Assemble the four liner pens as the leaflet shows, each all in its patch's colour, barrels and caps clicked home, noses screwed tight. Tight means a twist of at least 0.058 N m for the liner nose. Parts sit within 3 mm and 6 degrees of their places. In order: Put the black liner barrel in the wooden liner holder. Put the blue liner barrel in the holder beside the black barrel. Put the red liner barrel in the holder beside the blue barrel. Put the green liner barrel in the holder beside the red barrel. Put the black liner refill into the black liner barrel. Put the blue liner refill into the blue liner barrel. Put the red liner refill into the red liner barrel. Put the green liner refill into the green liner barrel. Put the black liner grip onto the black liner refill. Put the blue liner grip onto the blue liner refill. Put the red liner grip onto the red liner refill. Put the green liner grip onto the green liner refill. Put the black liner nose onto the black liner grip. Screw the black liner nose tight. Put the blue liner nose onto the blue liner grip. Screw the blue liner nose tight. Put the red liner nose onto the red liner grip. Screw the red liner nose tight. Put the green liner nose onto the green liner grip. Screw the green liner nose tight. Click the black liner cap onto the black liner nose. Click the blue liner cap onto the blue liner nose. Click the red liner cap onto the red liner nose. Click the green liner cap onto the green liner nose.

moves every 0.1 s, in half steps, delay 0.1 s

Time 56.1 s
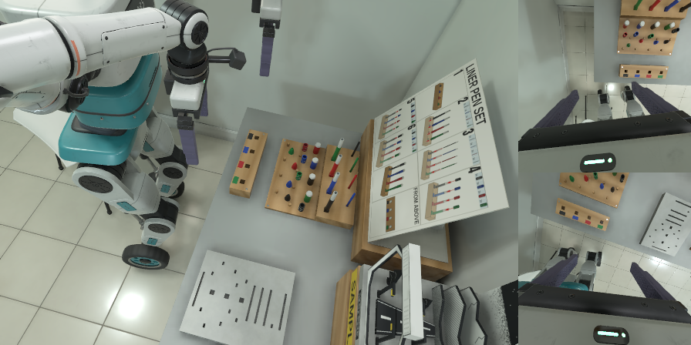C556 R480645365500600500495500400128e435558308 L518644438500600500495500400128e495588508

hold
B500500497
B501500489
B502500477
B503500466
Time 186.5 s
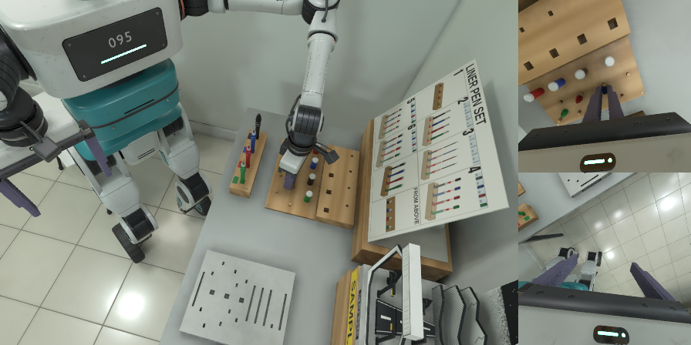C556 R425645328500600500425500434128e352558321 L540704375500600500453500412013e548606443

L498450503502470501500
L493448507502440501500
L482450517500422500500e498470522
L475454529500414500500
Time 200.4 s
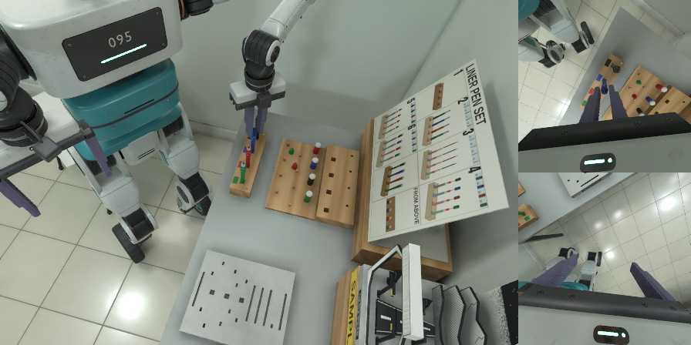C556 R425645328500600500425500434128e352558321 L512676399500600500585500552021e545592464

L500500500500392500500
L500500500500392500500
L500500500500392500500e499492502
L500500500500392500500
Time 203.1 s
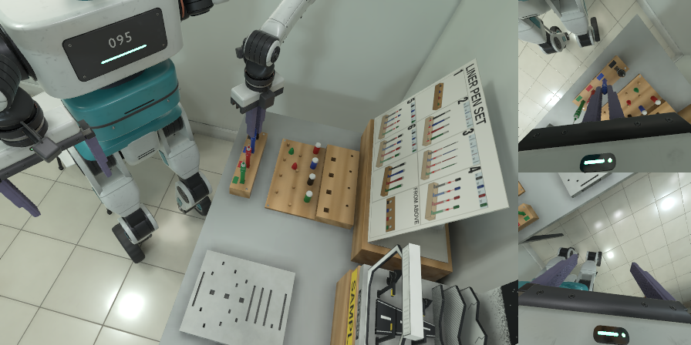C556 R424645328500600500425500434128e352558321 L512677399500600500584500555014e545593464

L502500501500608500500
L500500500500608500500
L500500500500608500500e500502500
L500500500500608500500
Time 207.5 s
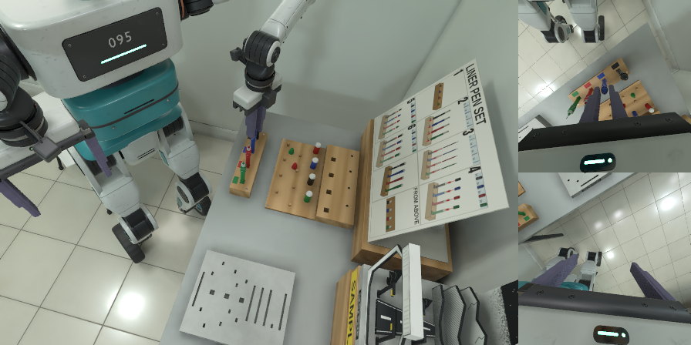C556 R424645328500600500425500434128e352558321 L513677399500600500557500582021e545593464

L498500499500398500500
L500500500500406500500
L500500500500442500500
hold
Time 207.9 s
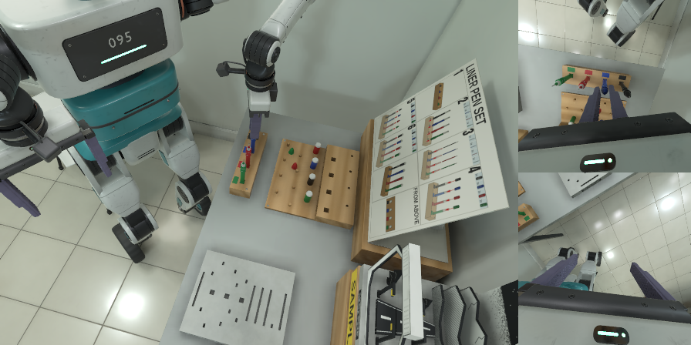C556 R424645328500600500425500434128e352558321 L513677399500600500485500599021e545592464

hold
L500500500500500500479
hold
hold
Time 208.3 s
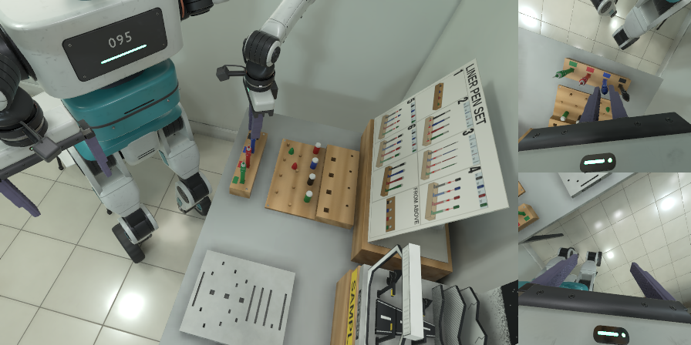C556 R424645328500600500425500434128e352558321 L513677399500600500476500597021e545592464

hold
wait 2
L500500500500544500500e498492496
L500500500500586500500
L500500500500598500500
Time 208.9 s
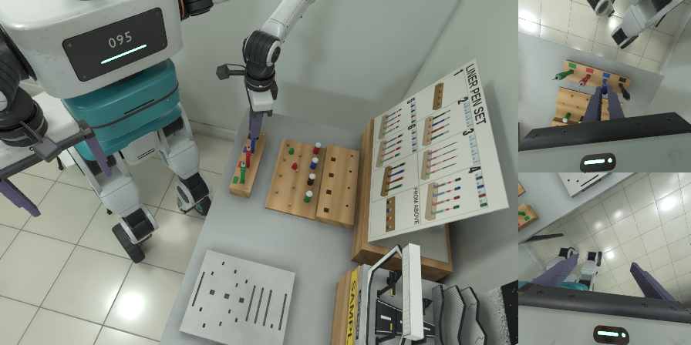C556 R425645328500600500425500434128e352558321 L513677399500600500490500599014e545591464

L500500500500600500500
L500500500500600500500e502502501
L500500500500600500500
L500500500498600499500
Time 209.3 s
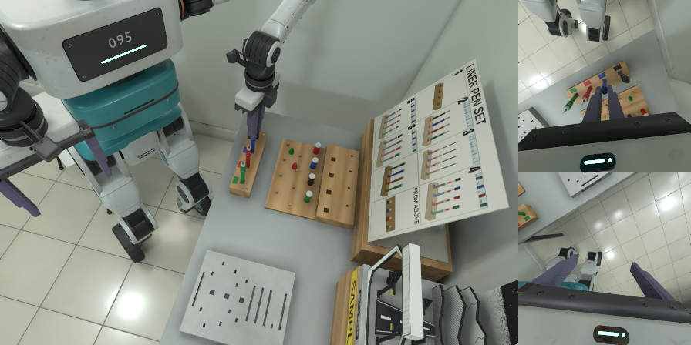C556 R425645328500600500425500434128e352558321 L512677398499600500562500579014e545592464

L502500501498598499500e497498501
L502500501500600500500
L500500500500600500500
L500500500500600500500
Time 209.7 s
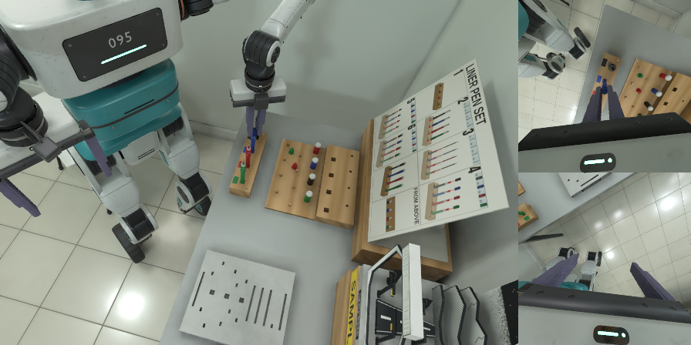C556 R424645328500600500425500434128e352558321 L512677399500600500599500514014e545593464

L500500500500600500500e501502498
L500500500500600500500
L500500500500600500500
L500500500500598500500e500498500
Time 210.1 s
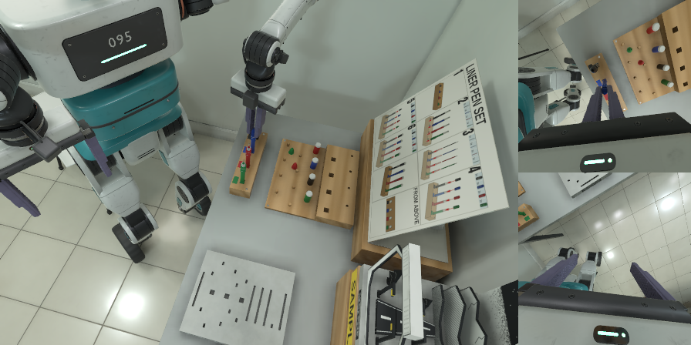C556 R425645328500600500425500434128e352558321 L512677399500600500580500441014e546594464

L500500500500598500500
L500500500500600500500
L500500500500600500500
L500500500500600500500e500498500
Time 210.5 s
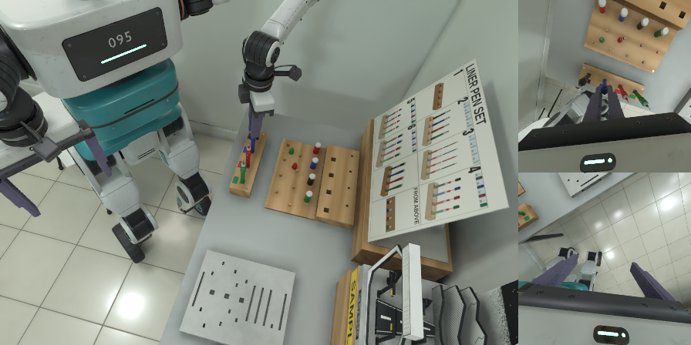C556 R424645328500600500425500434128e352558321 L512677399500600500517500401014e546595464

L500500500500600500500
L500500500500600500500
L500500500500598500500e500500500
L500500500500588500500
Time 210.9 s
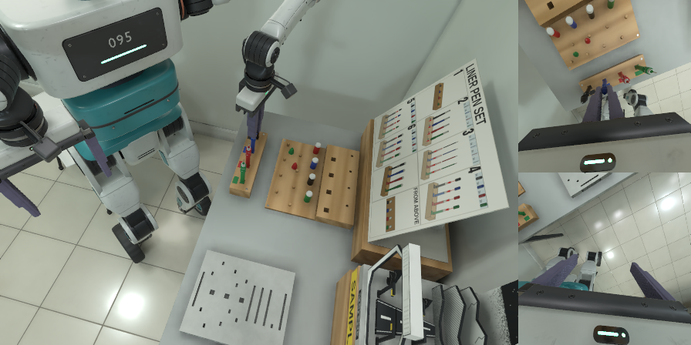C556 R424645328500600500425500434128e352558321 L512677399500600500443500418014e546595464

L500500500500576500500
L500500500500560500500
L500500500500546500500
L500500500500528500500
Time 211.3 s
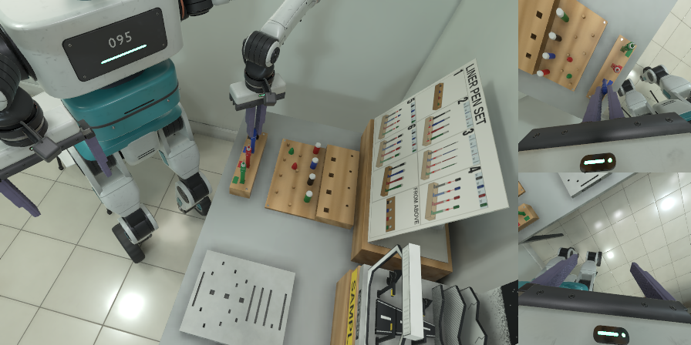C556 R425645328500600500425500434128e352558321 L513677399500600500407500463014e546596464

hold
hold
L500500500500500500510
L500500500500500500508
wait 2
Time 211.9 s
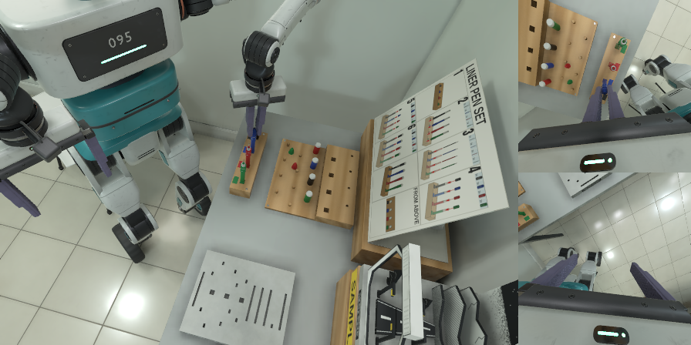C556 R424645328500600500425500434128e352558321 L512677399500600500403500474013e546596464

hold
hold
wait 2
L500478500500496500500e497486505
L506458499500490500500e495480508
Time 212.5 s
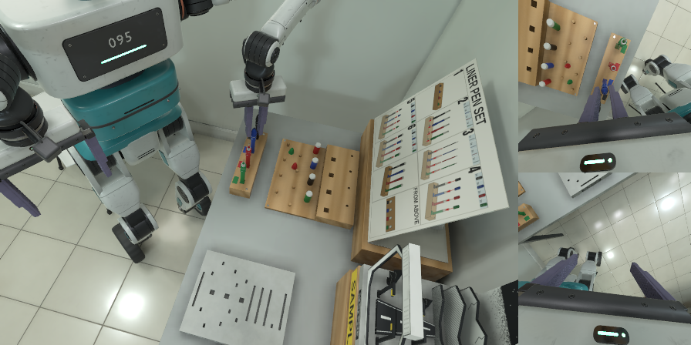C556 R424645328500600500425500434128e352558321 L512677399500600500403500474021e546596464

L535464493500488500500e495490516
L566484485500488500500e498502515
L581518480500490500500e501512506
L581548480500490500500
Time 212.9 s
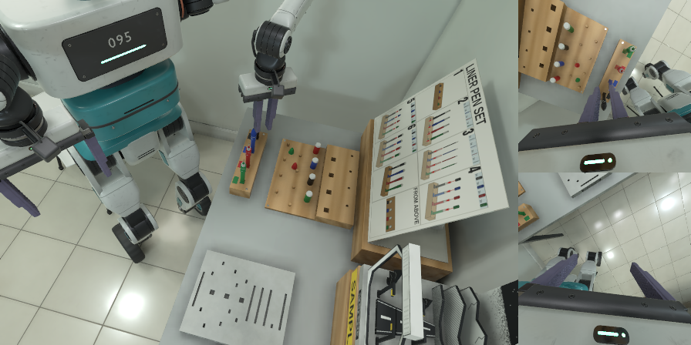C556 R424645328500600500425500434128e352558321 L520670397500600500406500466021e545594467

L578564481500490500500
L575568481501490498500
L567572483499490497500
L555572487498492499500
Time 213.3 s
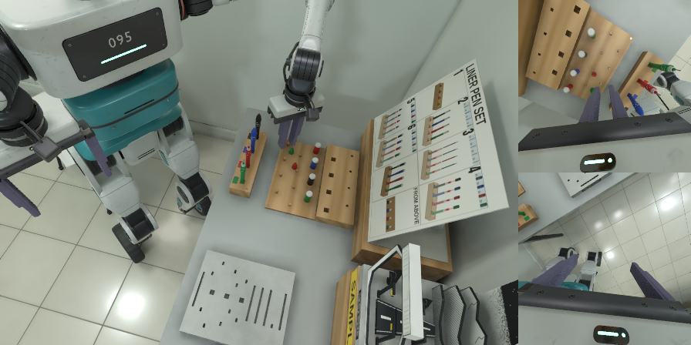C556 R424645328500600500425500434128e352558321 L538683392499600501409499459021e546599465

L532562494498494499500
L511548497e502510485
L501526498
hold
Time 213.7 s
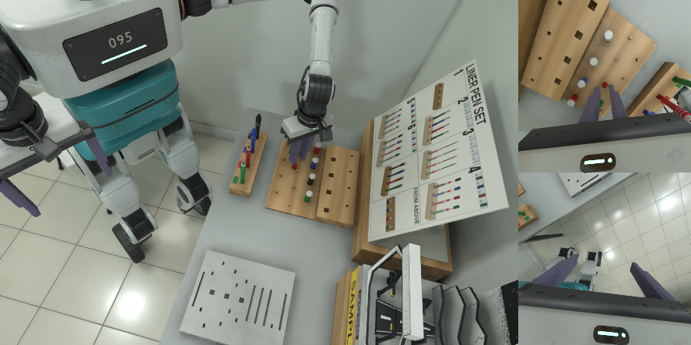C556 R425645328500600500425500434128e352559321 L545696391499600500411499455021e547603461

L498500499
hold
L500504500
L500514500
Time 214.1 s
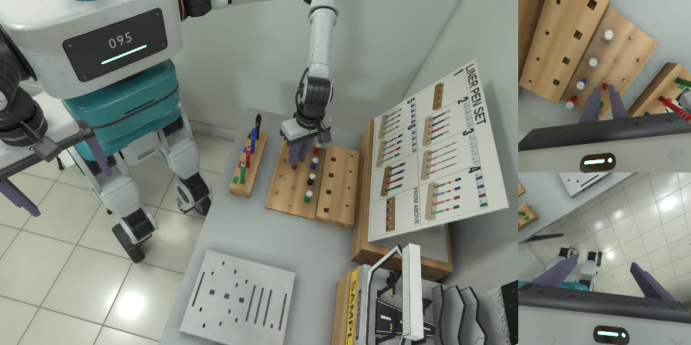C556 R425645328500600500425500434128e352559321 L545697391500600500411500455021e547603461

L498526499
L498530499
L500528500
L500516500
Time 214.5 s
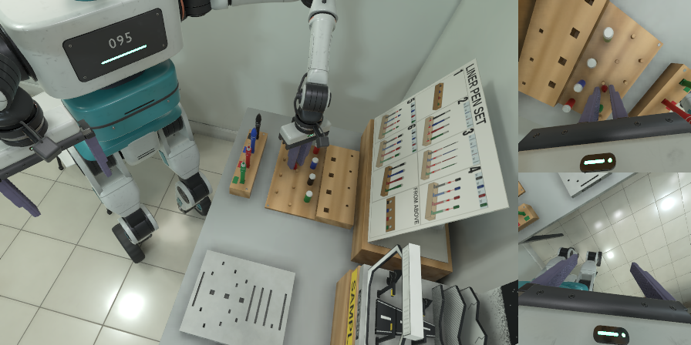C556 R425645328500600500425500434128e352559321 L545702390500600500411500455021e548605459

hold
hold
L500500500500500500478
hold
hold
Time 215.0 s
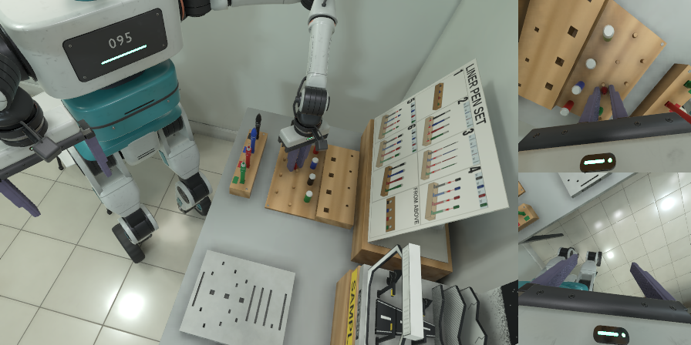C556 R424645328500600500425500434128e352559321 L545704390500600500411500455021e548606459

hold
hold
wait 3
L500476500
L500454500500494500500
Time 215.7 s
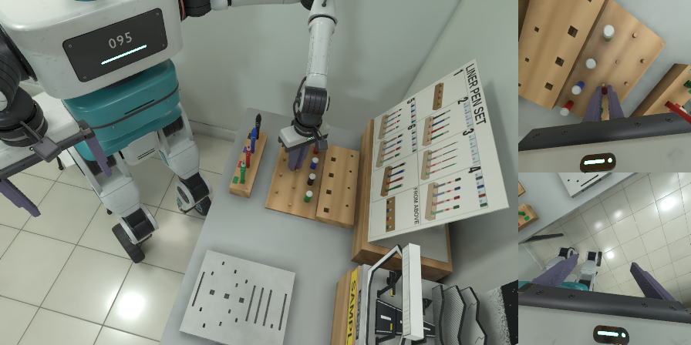C556 R425645328500600500425500434128e352559321 L545704390500600500411500455013e548606459

L497450501500466500500
L492454497500434500500
L482456496500414500500e498480496
L472458492502408501500e499478494
